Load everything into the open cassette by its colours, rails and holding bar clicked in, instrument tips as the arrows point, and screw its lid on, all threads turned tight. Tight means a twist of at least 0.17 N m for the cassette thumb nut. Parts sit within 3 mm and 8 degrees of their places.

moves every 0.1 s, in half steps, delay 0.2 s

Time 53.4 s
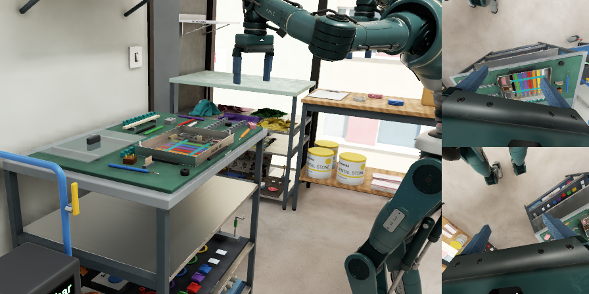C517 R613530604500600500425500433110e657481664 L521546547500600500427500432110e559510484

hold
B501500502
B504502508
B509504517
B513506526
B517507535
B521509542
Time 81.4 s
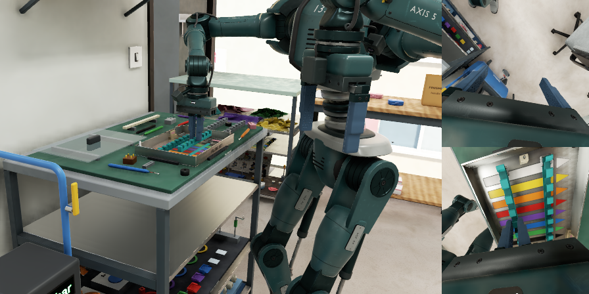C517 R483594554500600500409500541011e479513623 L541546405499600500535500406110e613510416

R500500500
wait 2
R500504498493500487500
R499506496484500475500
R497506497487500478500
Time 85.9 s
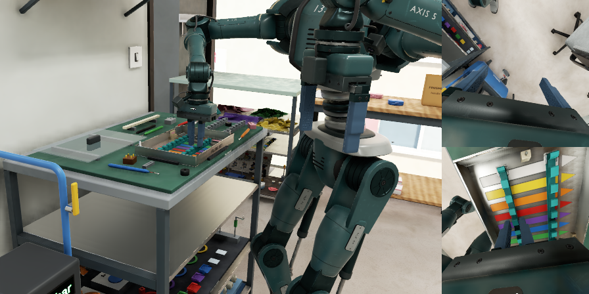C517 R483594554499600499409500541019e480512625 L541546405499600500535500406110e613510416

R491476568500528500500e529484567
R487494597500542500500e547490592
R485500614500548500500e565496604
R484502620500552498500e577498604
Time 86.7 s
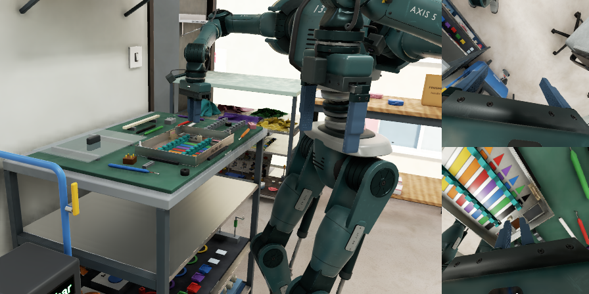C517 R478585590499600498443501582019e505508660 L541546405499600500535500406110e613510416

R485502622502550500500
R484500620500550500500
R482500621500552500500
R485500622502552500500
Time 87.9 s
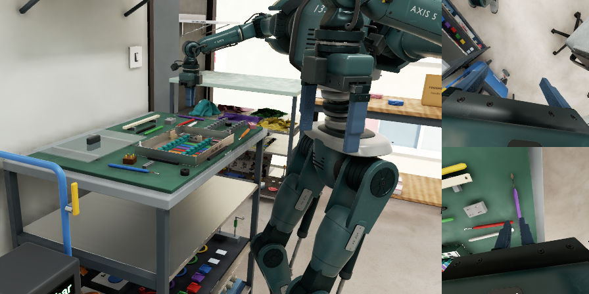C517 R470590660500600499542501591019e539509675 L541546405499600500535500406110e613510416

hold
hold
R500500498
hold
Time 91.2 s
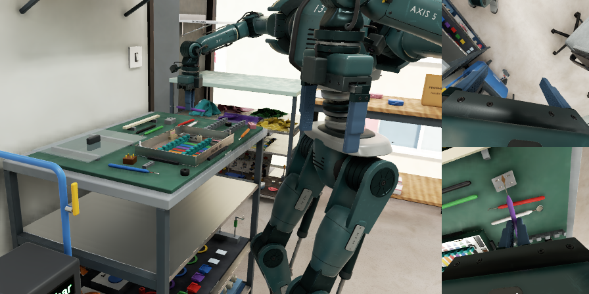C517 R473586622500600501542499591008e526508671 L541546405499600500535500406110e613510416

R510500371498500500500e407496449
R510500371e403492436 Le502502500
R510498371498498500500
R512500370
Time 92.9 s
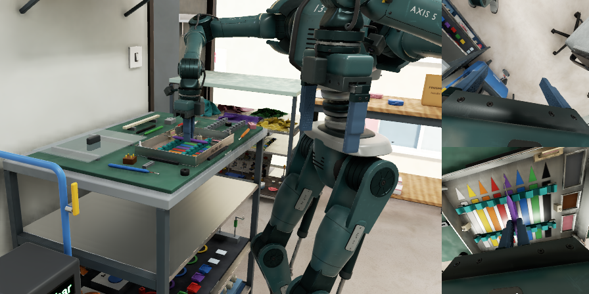C517 R477594560500600500541500591008e482513629 L541546405499600500535500406110e613510416

R500520500
R500518500
R500510500
hold
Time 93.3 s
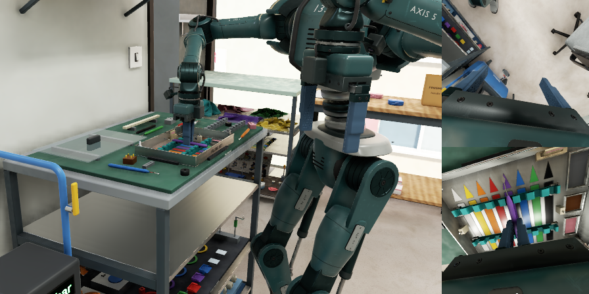C517 R476598560500600500540500591008e482514628 L541546405499600500535500406110e613510416

R500500500
hold
R500500500500500500510
R500500500500500500506
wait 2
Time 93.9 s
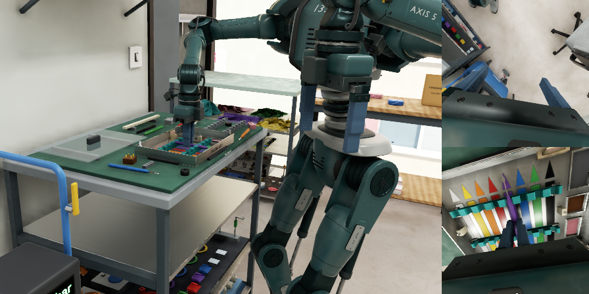C517 R476599560500600500540500591014e482515628 L541546405499600500535500406110e613510416

hold
hold
R500482500
R498464500
R495444495e499468506
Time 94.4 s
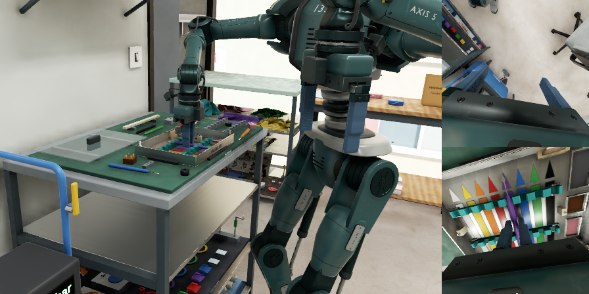C517 R476597560500600500540500591014e482514629 L541546405499600500535500406110e613510416

R491438486500500500503
R474454459500498500500
R454480432500496500500
R439494411500496500500
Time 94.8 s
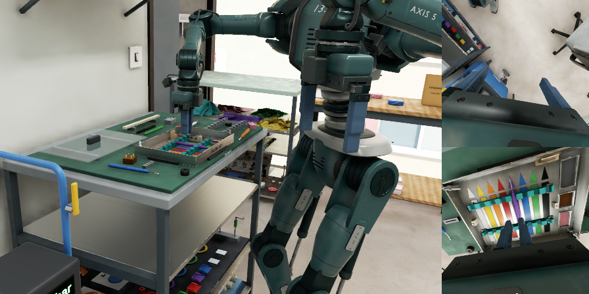C517 R473586556500600500540500592017e480509627 L541545405499600500535500406110e613510416

R432498398500494500500
R429498395500494500500
R429500395500494500500
R427500395
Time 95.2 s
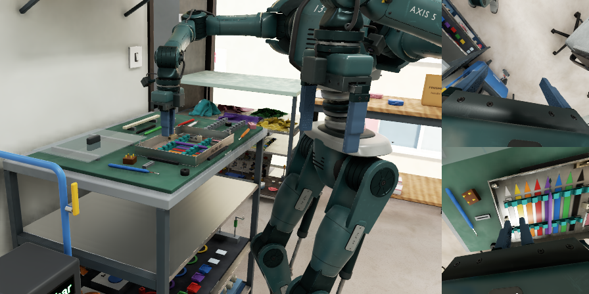C517 R459585536500600500536500593017e475510605 L541546405499600500535500406110e613510416

R430502399498496502500
R442514417498496502500
R458528442500496502500
R476536468
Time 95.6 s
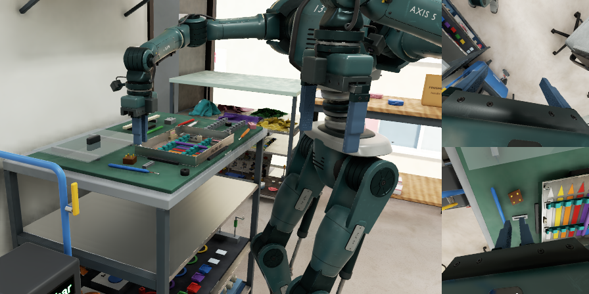C517 R443586513500600500533500594017e478515580 L541546405499600500535500406110e613510416

R492536490
R496526501
hold
hold
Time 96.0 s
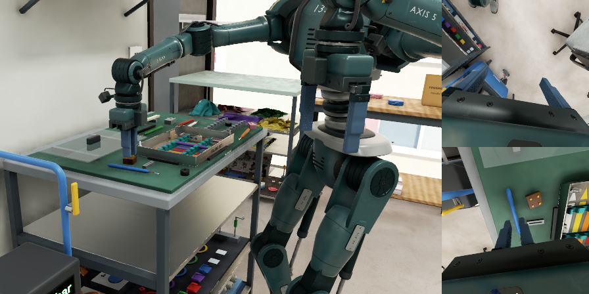C517 R441592511500600501532500595017e481519571 L541546405499600500535500406110e613510416

R500502500
hold
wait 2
R500518500
R502538498
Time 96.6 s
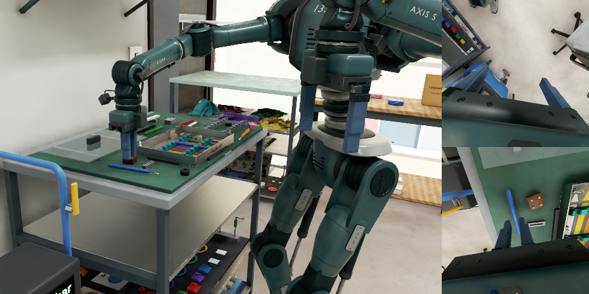C517 R441593511499600500532500595017e481520571 L541546405499600500535500406110e613510416

R502542498
R500532498
R498518500498500500500
hold
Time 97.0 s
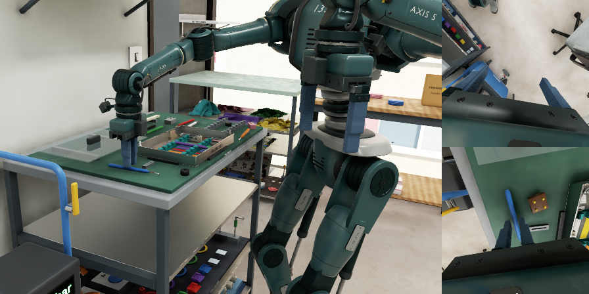C517 R441599510499600500532500595017e483524569 L541546405499600500535500406110e613510416

hold
R500500500500500500482
hold
hold
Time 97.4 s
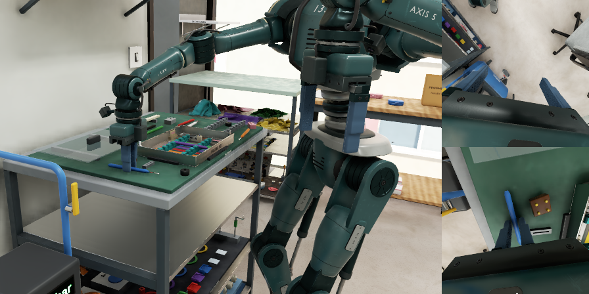C517 R441601511499600500532501595016e483524569 L541546405499600500535500406110e613510416

hold
hold
hold
R500482500
R500462500
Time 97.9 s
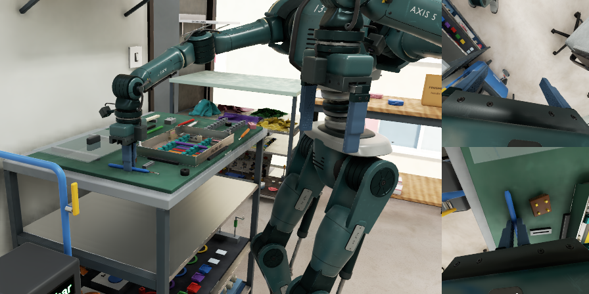C517 R441601511499600500532501595008e483524569 L541546405499600500535500406110e613510416

R501438504500496500500
R506426509500486500500
R515444523500464500500
R527474539500438500500
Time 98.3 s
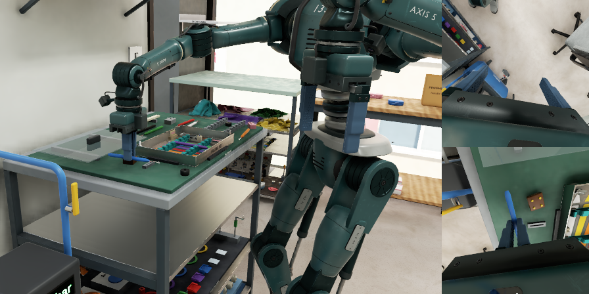C517 R442588512499600499525501597008e480518574 L541546405499600500535500406110e613510416

R537494555500412500500
R542498566502396500500e484482584
R547500571502388500500e490482584
R549500571502388498500e496486581 Le500496498
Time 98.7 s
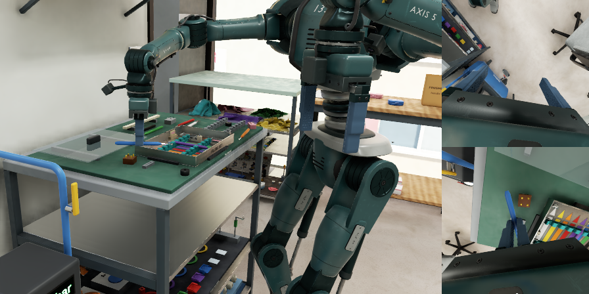C517 R449586522499600499468500595008e476513590 L541546405499600500535500406110e613511416

R549502571502388498500
R549502571502386500500
R546498569500386500500
R547500571502386500500
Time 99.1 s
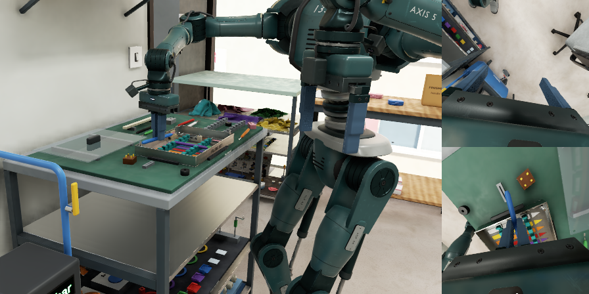C517 R460586538499600499408500539008e476511608 L541546405499600500535500406110e613510416

R547500571502386500500
R547500571502386500500e518484570
R546500569502390498500
R546502566500394498500
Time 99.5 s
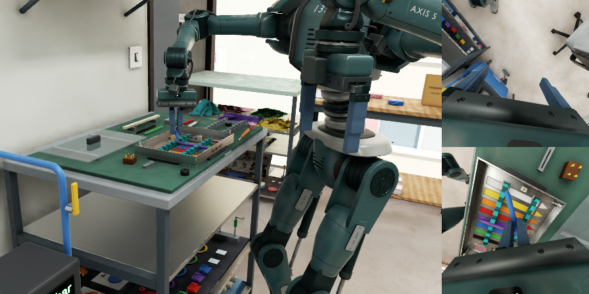C517 R470586553500600500410500457008e479508624 L541546405499600500535500406110e613510416

R537514553500412500500
R525528539500438500500
R515536521502466500500
R506538507502486500500
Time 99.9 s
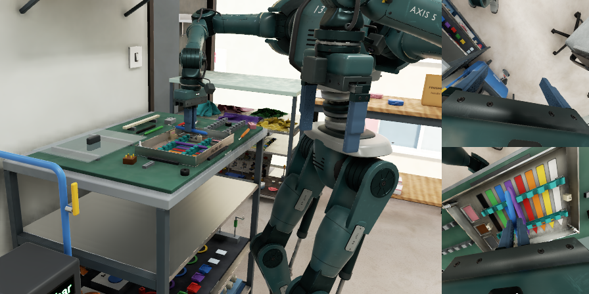C517 R479589564500600499454499411008e484509635 L541545405499600500535500406110e613511416

R500524500
R500510500
hold
hold
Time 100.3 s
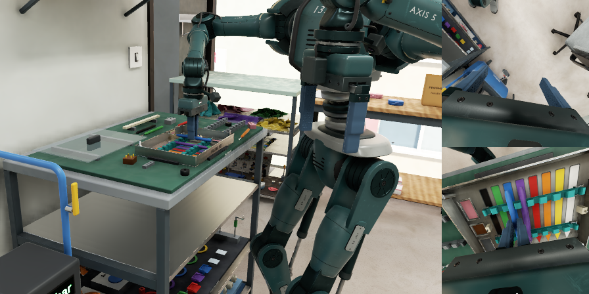C517 R479594565501600500460500409008e484511634 L541546405499600500535500406110e613511416

hold
R498508500
R500516500
R500518500
R500516500e497500495
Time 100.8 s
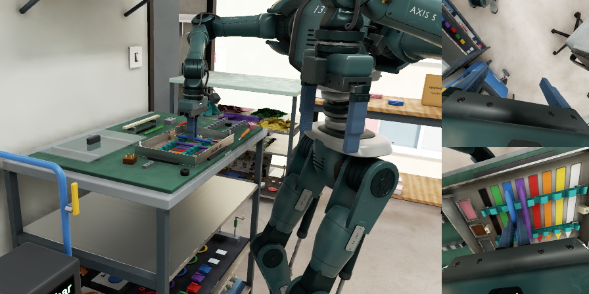C517 R479596566500600500459500409008e484512634 L541546405499600500535500406110e613511416

R500510500 Le500494500
hold
hold
hold
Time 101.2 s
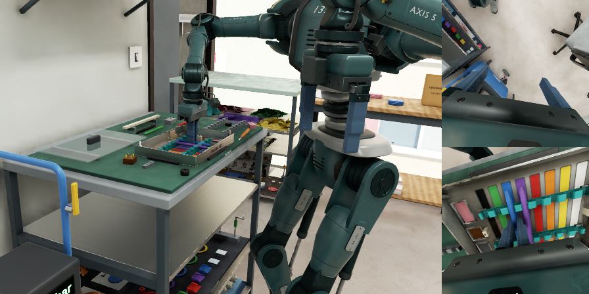C517 R479598566501600500459500409008e483512633 L541545405499600500535500406110e613510416

R500500500500500500510
R500500500500500500506
hold
hold
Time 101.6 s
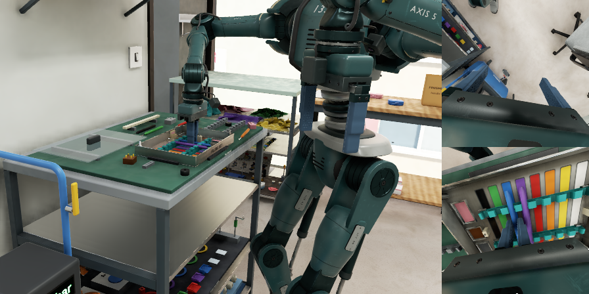C517 R479598566501600500459500409014e483512633 L541546405499600500535500406110e613510416

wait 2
R500482500
R500464500500502500500
R499444506500506500500
R498438519500512500503
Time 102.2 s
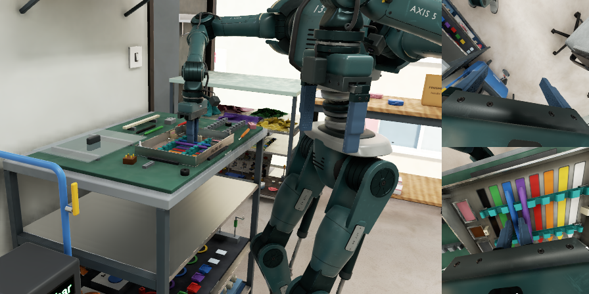C517 R479593566501600500458500409014e484510634 L541546405499600500535500406110e613510416

R493454549500534500500
R487480581500556500500
R485496606500576500500
R482500621500586500500
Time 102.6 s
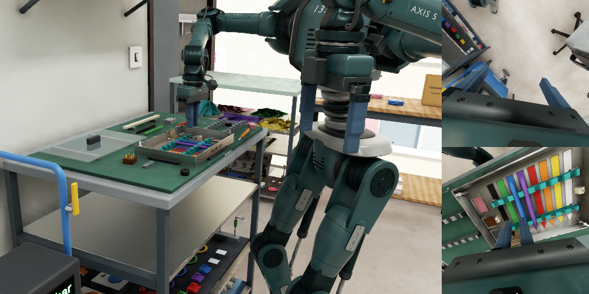C517 R478585576500600500438500422017e491507645 L541546405499600500535500406110e613510416

R483500627500590500500
R483500627500590500500
R483502627500590500500
R483504623502588498500
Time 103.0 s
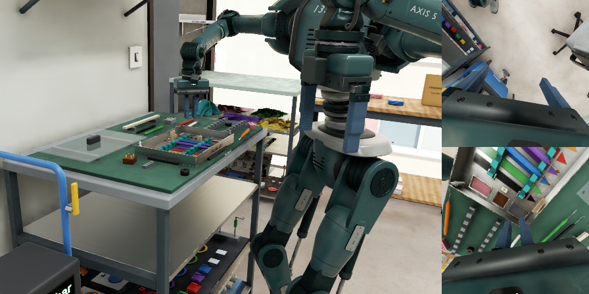C517 R474585605500600499401500485017e511508664 L541546405499600500535500406110e613510416

R486514600502572498500
R490528572500550500500
R495536540500528502500
R499536515
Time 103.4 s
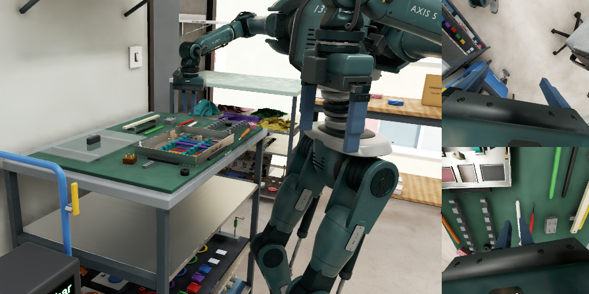C517 R472588624500600498405501530017e525509671 L541546405499600500535500406110e613510416

R500522500
R500508498
R500502500500500500500
R500500500
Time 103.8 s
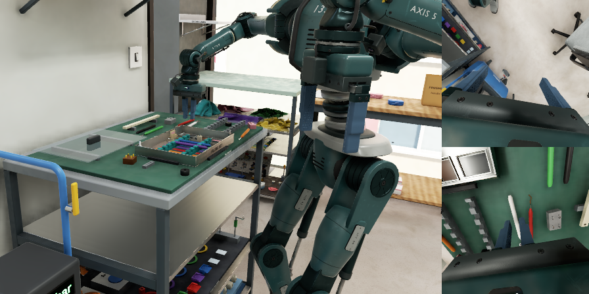C517 R472593626500600499406500534017e524509671 L541546405499600500535500406110e613510416

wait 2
R500518500
R500536500
R502540502502500498500
R500530500
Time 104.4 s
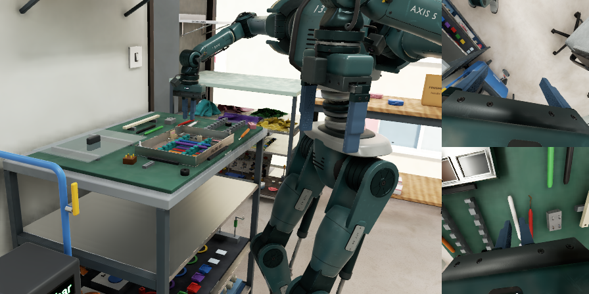C517 R472597626500600499406500534017e523509670 L541546405499600500535500406110e613510416

R500518500500500500500
hold
hold
R500500500500500500482
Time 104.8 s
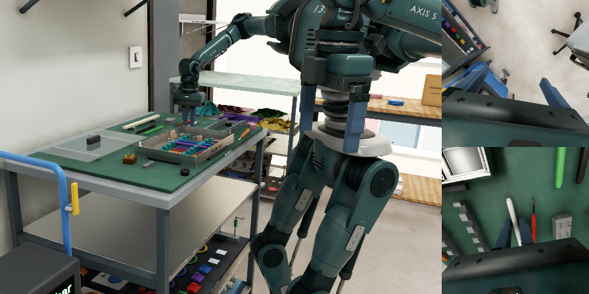C517 R472601626501600499406501534017e520510669 L541546405499600500535500406110e613510416

hold
hold
hold
hold
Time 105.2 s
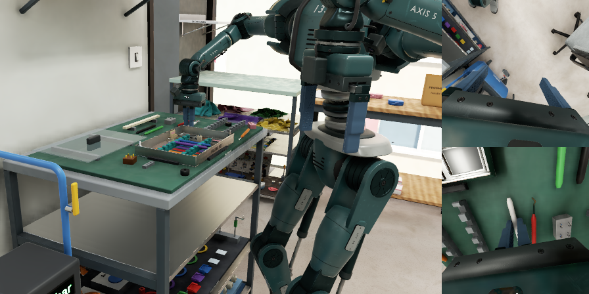C517 R472601626501600499406501534008e520510669 L541546405499600500535500406110e613510416

hold
R500482500
R500460500
R501438494500498500500
R498428484500492500500
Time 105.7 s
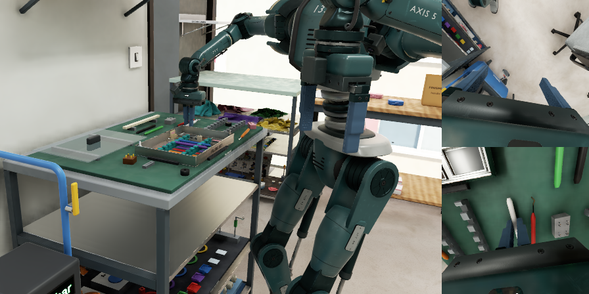C517 R472597626501600499406501534008e522509670 L541546405499600500535500406110e613510416

R498446455500478500500
R499474422500464500500
R498494392500450500500e421494458 Le500500498
R499500375500440500500e399492441
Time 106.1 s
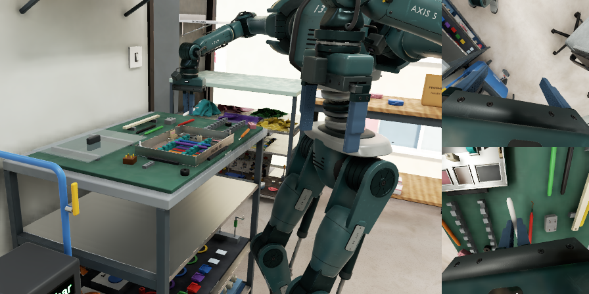C517 R472586616500600499402500519008e520509669 L541545405499600500535500406110e613510416

R497500367500436500500e395490427
R499500367500436500500e401494414
R499500367498438500500e409494404
R501500367498438500500
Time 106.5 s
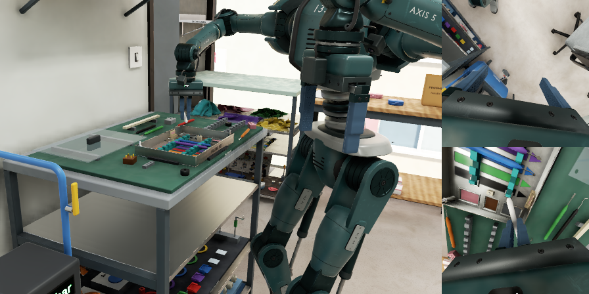C517 R471586585500600500405501467008e498507653 L541546405499600500535500406110e613511416

R499500367498438500500
R499498367498436500500
R499498369500438500500
R500502373500440500500
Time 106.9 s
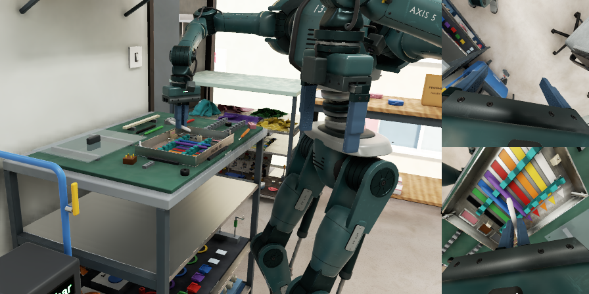C517 R470586560501600500427500432008e482507630 L541546405500600500535500406110e613511416

R501514395498450500500e477508399
R499526424498464500500
R499536459498480500500
R499538486
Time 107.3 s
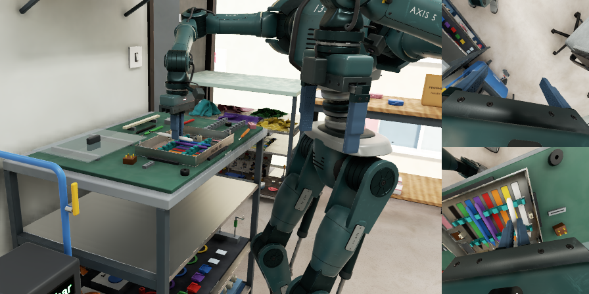C517 R469589538501600500456501410008e476509607 L541546405500600500535500406110e613510416

R500524498
R500508500500500500500
hold
hold
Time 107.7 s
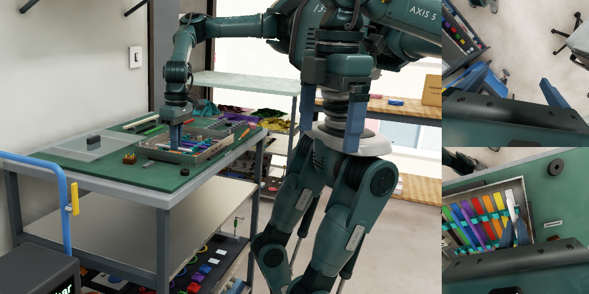C517 R469594536501600500459500409008e476512605 L541546405499600500535500406110e613510416

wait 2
R500508500
R498516500
R500520500
R500518500
hold
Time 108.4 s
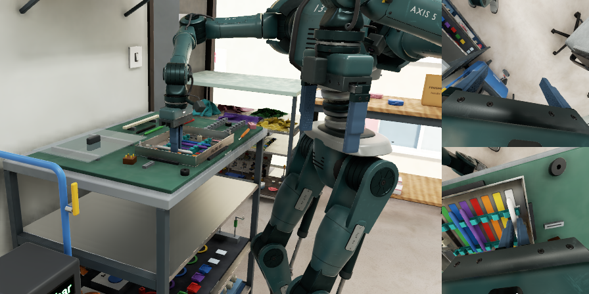C517 R469597536501600500459500409008e476514604 L541546405499600500535500406110e613510416

hold
hold
R500500500500500500510
R498500500500500500506
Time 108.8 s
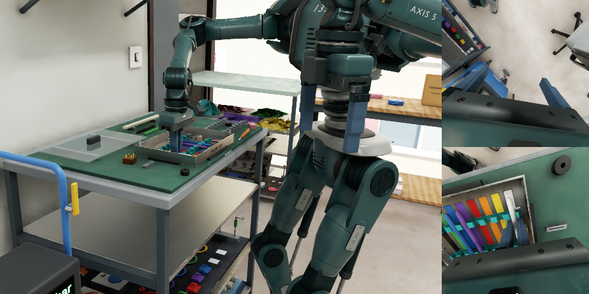C517 R469598536501600500459500409008e476514604 L541546405499600500535500406110e613510416

hold
R500500500
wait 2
R500482500
R500464502
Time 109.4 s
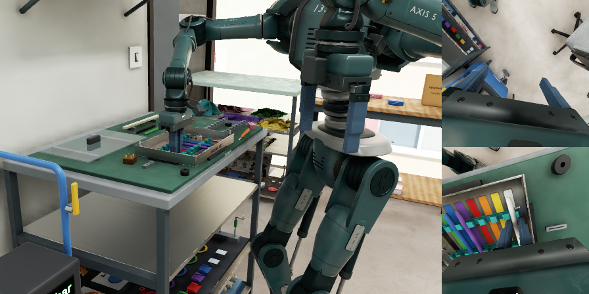C517 R469598536501600500459500409014e476514604 L541546405499600500535500406110e613510416

R499444506500504500500
R498438519500508500503
R497454550500522500500
R498480582500536500500
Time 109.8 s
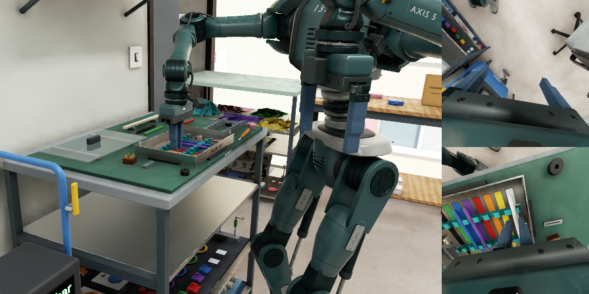C517 R469589537501600500458500409014e476509608 L541546405499600500535500406110e613510416

R496496610500548500500
R495500622500556500500e539488610
R496500628500558500500
R496500628502558500500
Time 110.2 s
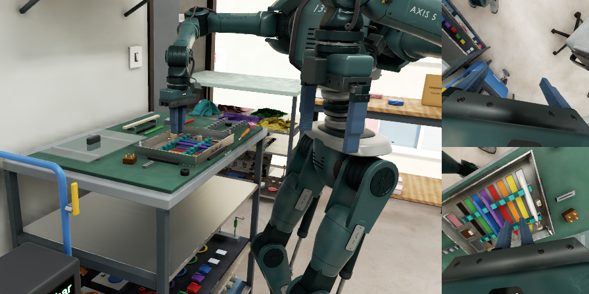C517 R469585556500600499433500425017e481506629 L541546405499600500535500406110e613510416

R496502630502558498500
R495502630500558498500
R496502630500558500500
R496500630502558500500
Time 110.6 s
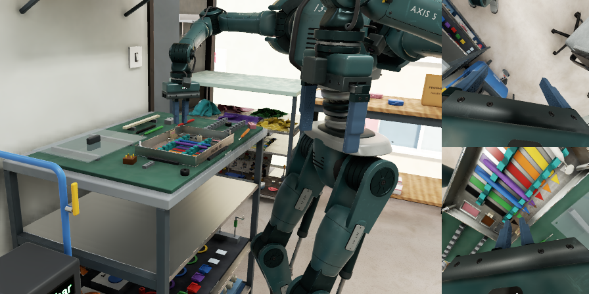C517 R469585583501600499408500461017e497507652 L541546405499600500535500406110e613510416

R496500628502556500500
R495500630502558500500
R496500630502558500500
R497502624500554500500
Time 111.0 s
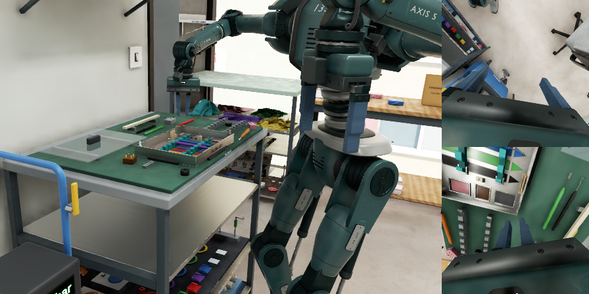C517 R468585611500600499400500503017e517508667 L541546405499600500535500406110e613510416

R496514601500544500500e554506521
R496526573500534500500e528508508
R499536539502518500500e506504501
R499536515502506500500e495500497
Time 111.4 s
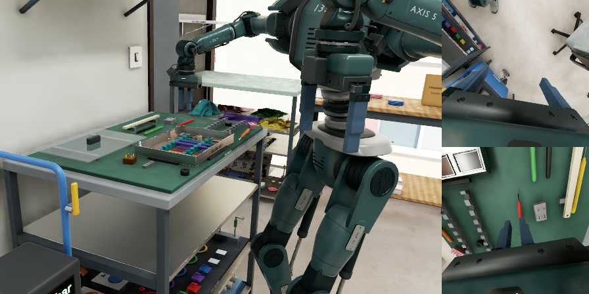C517 R468588637500600498409501542017e529509672 L541546405499600500535500406110e613511416

R500524502
hold
hold
hold
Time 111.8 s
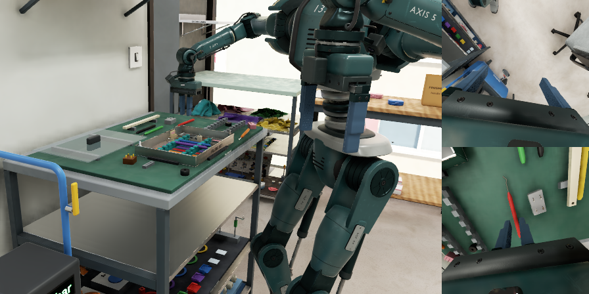C517 R468593639500600499410501544017e528509672 L541546405499600500535500406110e613511416

hold
R500518498
R500536498
R500540500500500502500
R500530500
